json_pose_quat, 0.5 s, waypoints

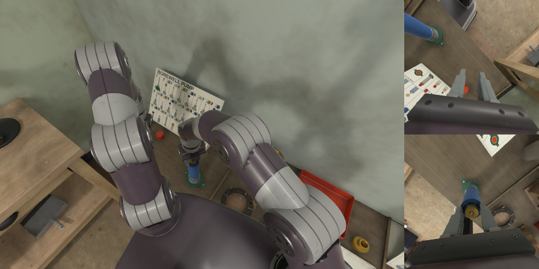R 308 208 221, 1 0 -100, 72 -69 0, 39. L 307 437 248, -14 -7 -99, -42 91 -1, 29. Base. Head 24 56. Camera 7 32 931, 51 23 -83, 41 -91 0
{"right": {"position": [0.308, 0.208, 0.221], "rotation": [0.001, 0.919, 0.393, 0.003], "gripper": 0.039}, "left": {"position": [0.307, 0.437, 0.248], "rotation": [0.078, 0.216, -0.973, 0.020], "gripper": 0.029}, "base": [0.000, 0.000, 0.000], "head": [0.419, 0.977]}

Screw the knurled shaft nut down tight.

{"right": {"position": [0.307, 0.208, 0.221], "rotation": [0.002, 0.932, 0.362, 0.002], "gripper": 0.019}, "left": {"position": [0.307, 0.437, 0.247]}}
